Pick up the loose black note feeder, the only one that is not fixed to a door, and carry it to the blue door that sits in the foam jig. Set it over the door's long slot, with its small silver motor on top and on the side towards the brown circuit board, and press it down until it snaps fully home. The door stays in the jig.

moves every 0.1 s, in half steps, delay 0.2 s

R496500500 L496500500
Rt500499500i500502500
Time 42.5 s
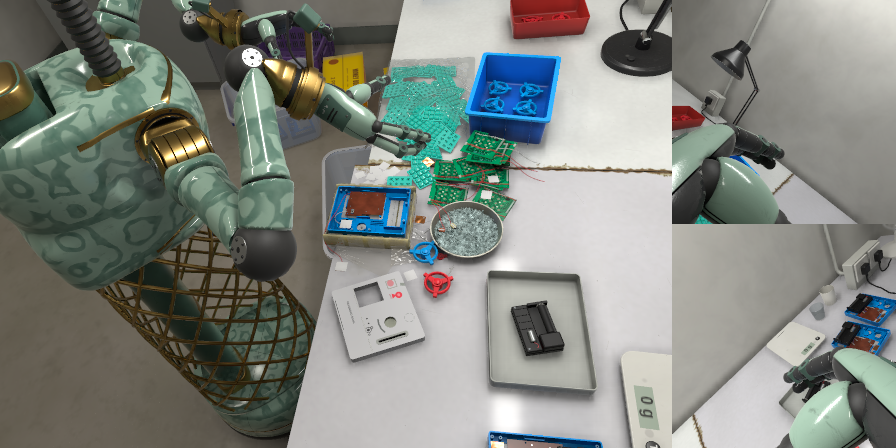C551 R503610380575541552539536415080t513490603i518589604m503590605e459613333 L468613432561524424422503438081t513510603i518411604m503411605e400581492

Rt500493497i500508496m500505498
Rt499487493i500515491m500512493
Rt500483489i500521486m500515490
Rt499486489i500516489m500515489
Rt499491492i500511491m500511492
Ri500506493m500506495
Rt500498498
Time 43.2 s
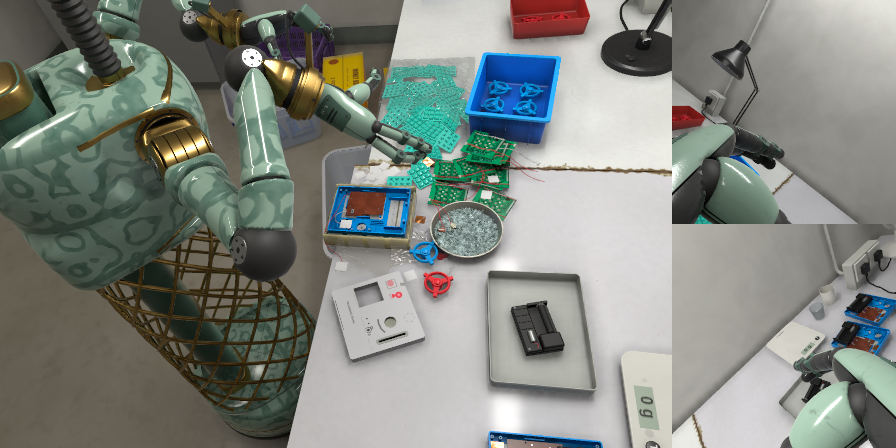C551 R503610380575541552539536415080t512473593i518606595m503605596e459613333 L468613432561524424422503438081t513510603i518411604m503411605e400581492

Rt502499499
Rt501500500i500498501m500499501
R507512488498502501500t501507506i500486510m500490507
R524532470494504502500t500512509m500488509
R534552454489506505500m500488509e480562487
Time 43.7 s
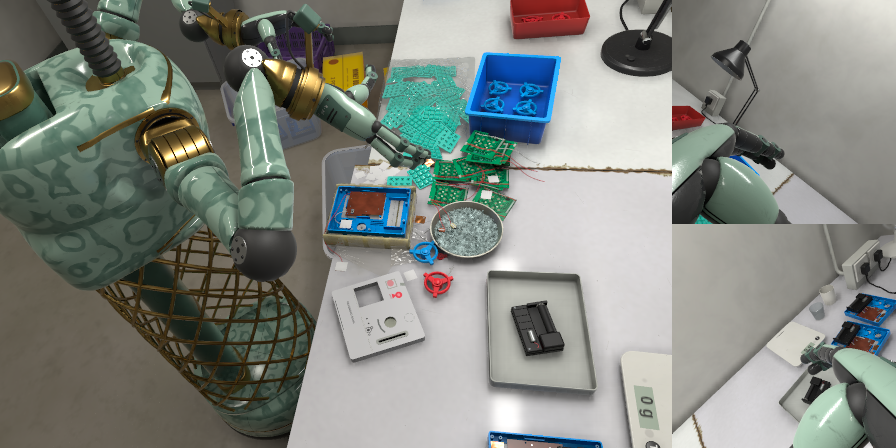C551 R503610380575541552539536415080t513469589i518611589m503610591e459613333 L468613432561524424422503438081t513510603i518411604m503411605e400581492

R536564448485508507500i500495503m500495503e466552481
R533570445483510506500t500504503m500497502e462542482
R531574449483512506500t500500501i501500500e464530485
R529576453481512508500t500502500i500493503m500495502
R527578454479512509500t500495497i500499501m500499501
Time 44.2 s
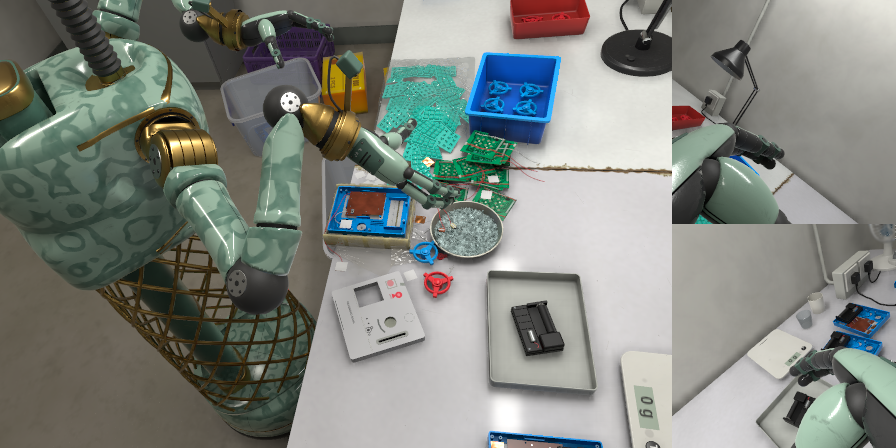C551 R512625367575550543532529410080t513481599i518596600m503597601e453627330 L468614432561524424422503438081t513510603i518411604m503411605e400581492

R527580457480512510500t500501500m500501500 L498500501
R528582458480512510500t500511504i500496501m500497500
R529582460479512509500t500525506i499486503m500491501
R528584463479512509500t500501500i499500500m500500499
R531584468482510509500t500491497i500507498m500505499
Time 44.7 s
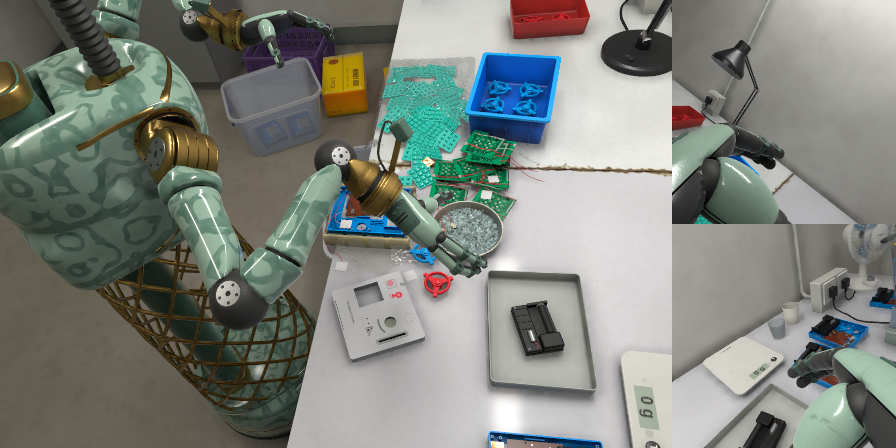C551 R521647354574563524519515403080t513483600i518594601m503595602e447630328 L468613432561524424422503438081t513510603i518411604m503411605e401581492

R534584471484510508500
R534584475485510507500t500494498
R536580479485508507500e586438563
R535566484491506504500
R530552495497504502500
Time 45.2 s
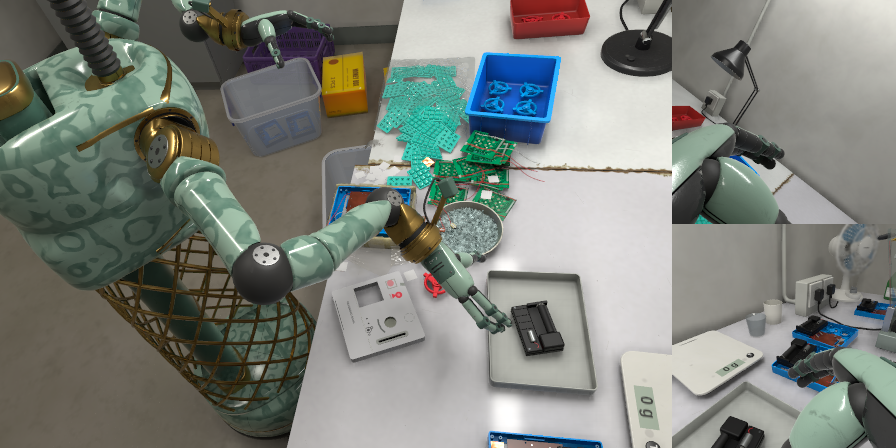C551 R530672344569572506509499400080t513483600i517595601m503596601e459621333 L468613432561524425422503438081t513510603i518411604m503411605e401581492

R517532501
R504510502500500500500
R496500500
hold
hold
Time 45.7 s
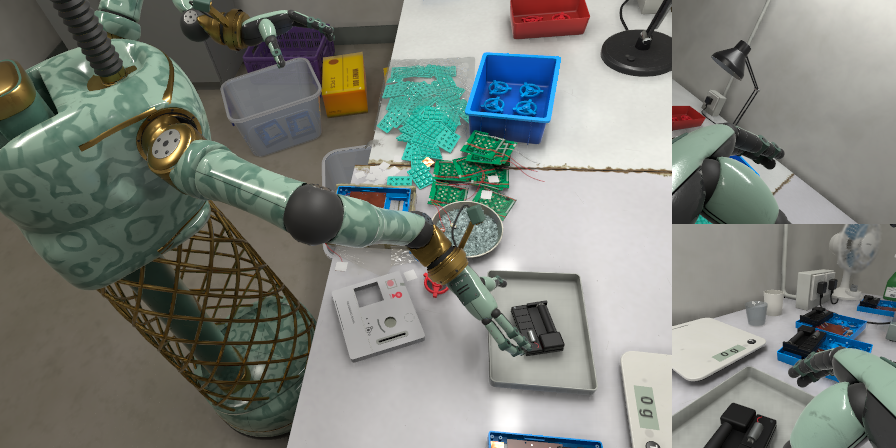C551 R537684342568573501506495400080t513483600i518595601m503596601e472616346 L468613432561524424422503438081t513510603i518411604m503411605e400581492

hold
hold
R496496500
hold
R496496500
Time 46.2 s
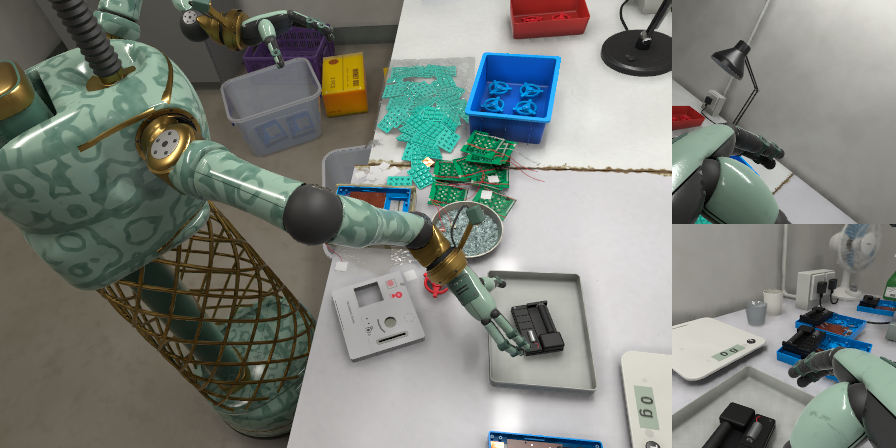C551 R537684342568573501506495400080t513483600i518595601m503596601e472616346 L468613432561524424422503438081t513510603i518411604m503411605e400581492

hold
R496498500
R498500501
R513506501
R524514501500498500500
R530522502
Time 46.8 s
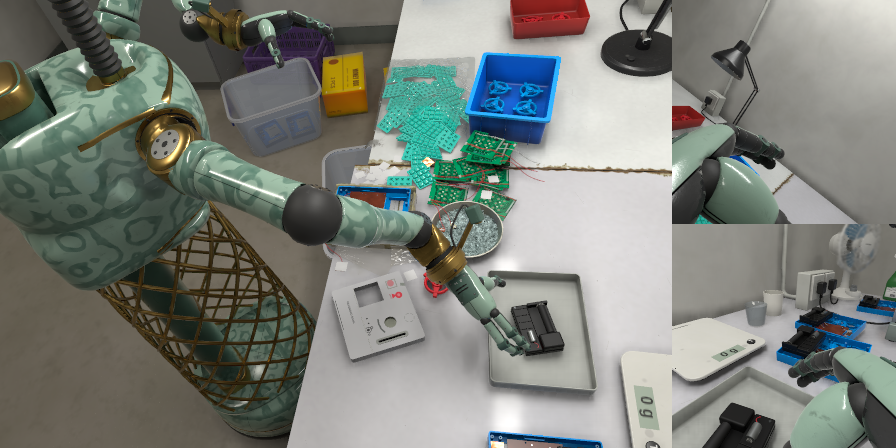C551 R537684342568573501506495400080t513483600i518595601m503596601e472616346 L468613432561524424422503438081t513510603i518411604m503411605e400581492

R531526504
R525526503
R518526502
R513524501
R506522501
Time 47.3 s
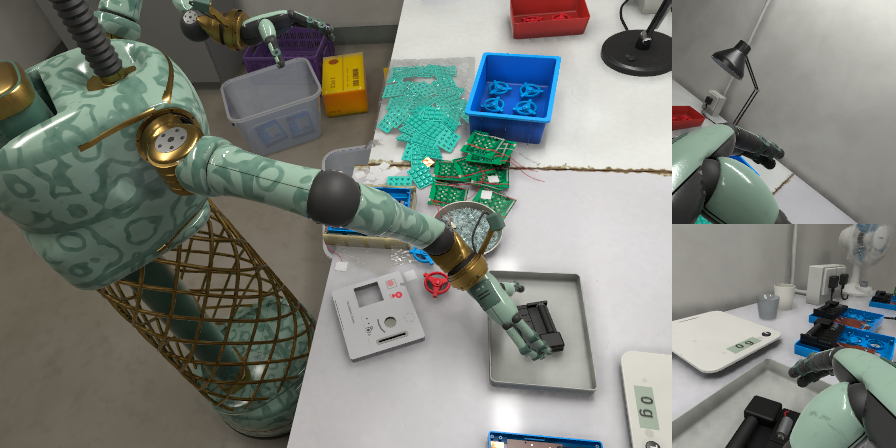C551 R546690342568574501507495400080t513483600i518595601m503596601e477621356 L468613432561524425422503438081t513510603i518411604m503411605e400581492

R498518501
R496512500
R496504500
hold
hold
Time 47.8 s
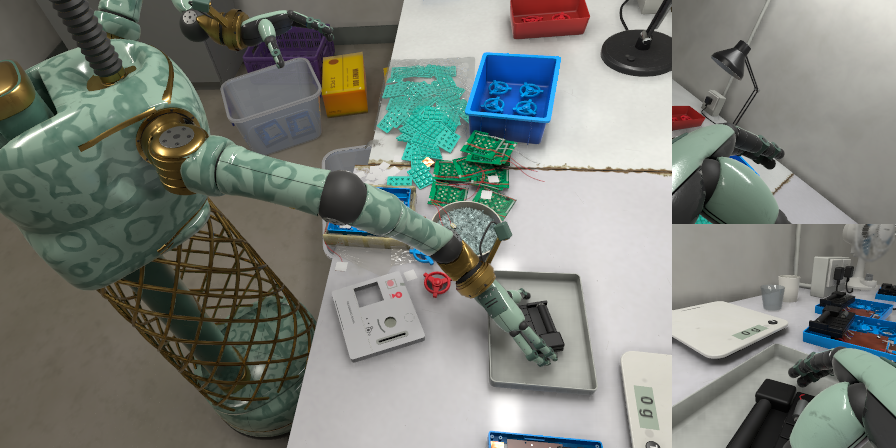C551 R549697343568573501507495400080t513483600i518595601m503596601e479627362 L468613432561524424422503438081t513510603i518411604m503411605e400581492

hold
hold
R494496499
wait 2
Rt500501500i500499500m500499500
Rt500505503i500495503m500495503
Ri500496503
Ri500496503m500496503
Rt500506503i500494503m500495502
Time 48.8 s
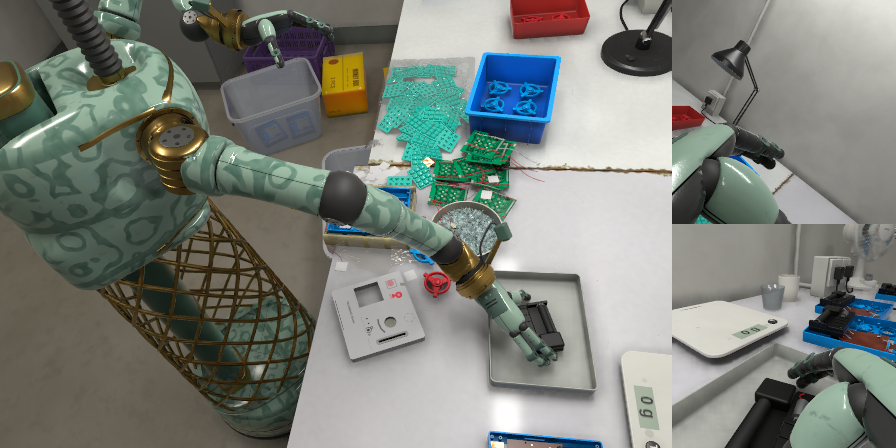C551 R549697342568573501507495400080t513485601i517593602m503594603e479627361 L468613432561524424422503438081t513510603i518411604m503411605e400581492

Ri500494502m500495501
Rt500505502m500495501
Rt501500500i501500500m500495500
R494498499t500499500i500501500m500495500
Rm500496500
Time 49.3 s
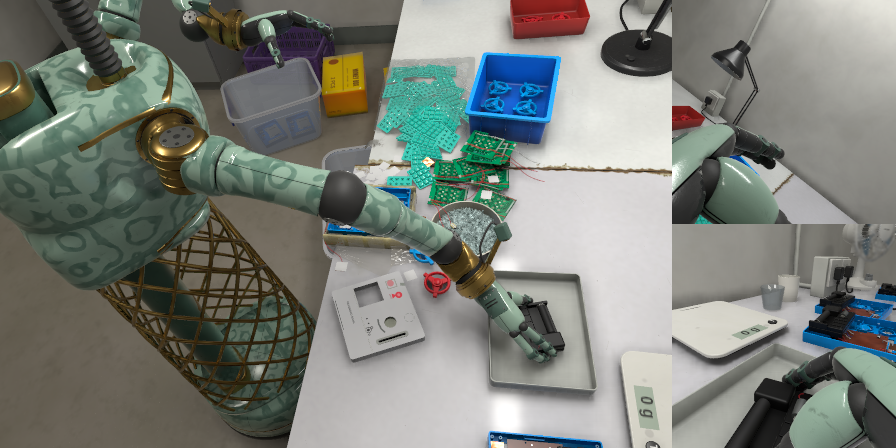C551 R548696342568573501507495400080t513489603i518586605m503587606e479627361 L468613432561524424422503438081t513510603i518411604m503411605e400581492

Rm500495500
Rt500513503i500494501m500497500
Rt501531504i499482503m500492500
Rt501546501i499472503m500486500
Rt501546499i499471502m500483499
R494484502t501547497i499468500m500480498
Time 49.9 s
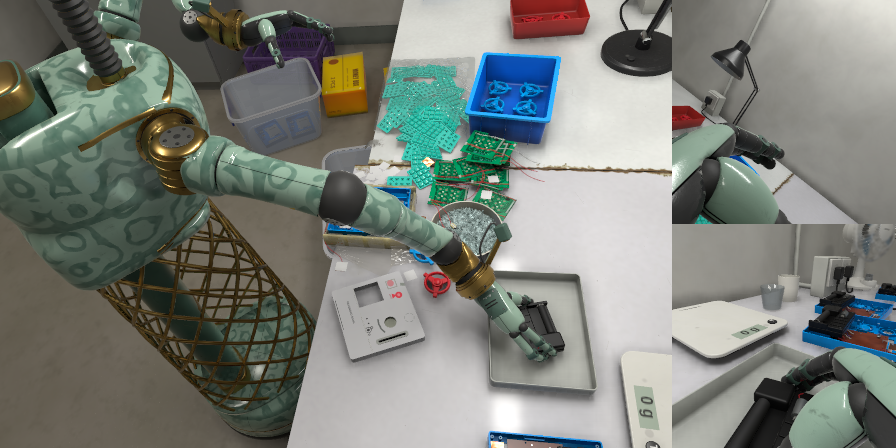C551 R548697342568573501507495400079t513492604i518584606m503583605e479627361 L468613432561524424422503438081t513510603i518411604m503411605e400581492

R493460504i499467500m501479498
R486436511
R476418522500502500500
R461418539500506500500
R446430556500508500500
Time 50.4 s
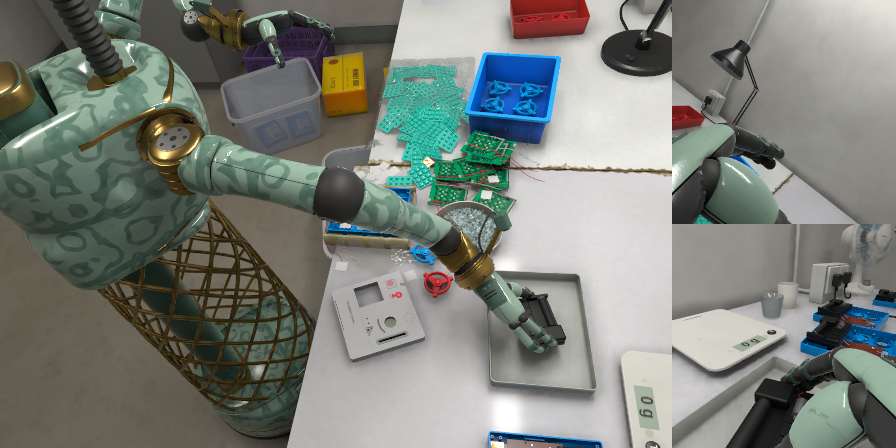C551 R547689343568574501507495400076t513494605i518584606m503583605e478620357 L469614432561524424422503438081t513510603i518411604m503411605e400581492

R438450569500508500500
R432468575498510501500
R430480579498512501500e515486538
R428488580501512502500e519496547
R427496578501512502500
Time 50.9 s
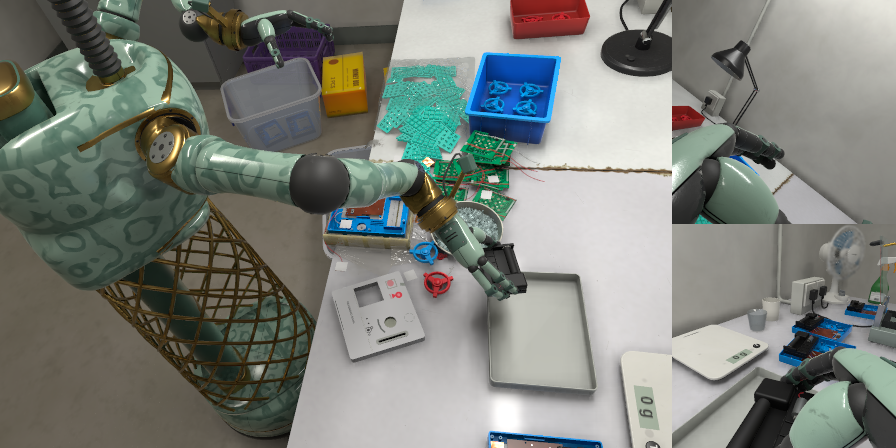C551 R533673359567574496500495400076t513494605i518583606m504583605e475609353 L468613432561524424422503438081t513510603i518411604m503411605e400581492

R425502579499512503500
R426508581499512503500t503546498
R427514583500512504500e511498598
R427518583502512503500e501492612
R426520581501512502500e490500614
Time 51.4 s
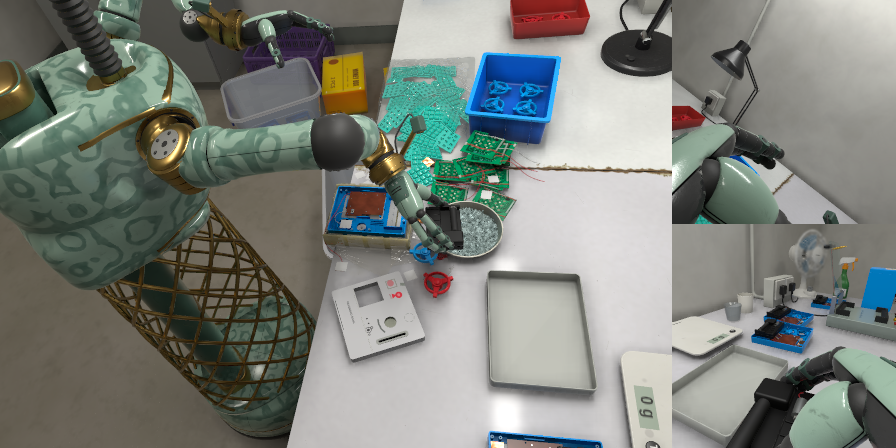C551 R515671381566574489489494401077t513494604i518583606m504583605e481608370 L468613432561524424422503438081t513510603i518411604m503411605e400581492

R430528576499510503500e482514605
R437534572501508502500e475524595
R449536561501506502500e476530573
R463534546502504503500
R479524526
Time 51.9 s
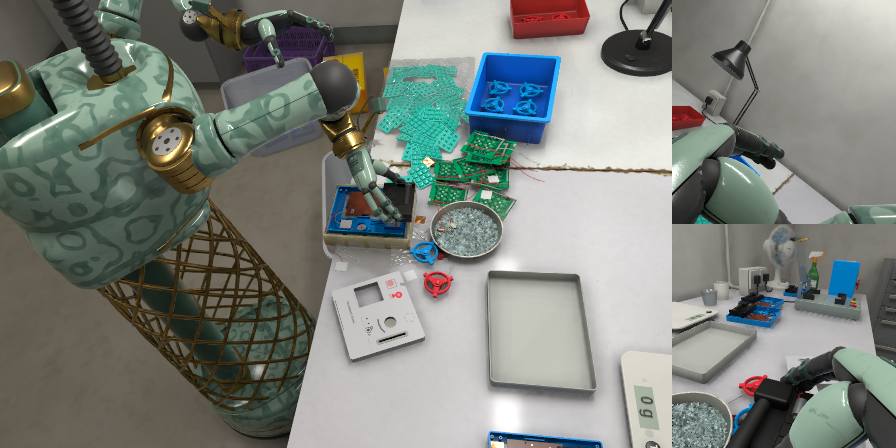C551 R497678403564575482480494402077t513493604i518583606m504583605e478610398 L468613432561524424422503438081t513510603i518411604m503411605e400580492

R491510508
R496502500
hold
hold
R497500499
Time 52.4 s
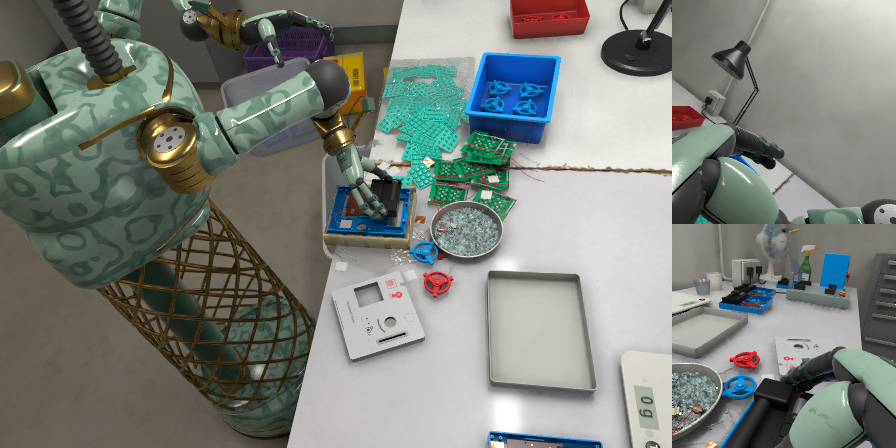C551 R493683410563576482478494403077t513493604i518583606m504583605e476614405 L468613432561524424422503438081t513510603i518411604m503411605e400580492

hold
R500502500
R502502499
hold
hold
hold
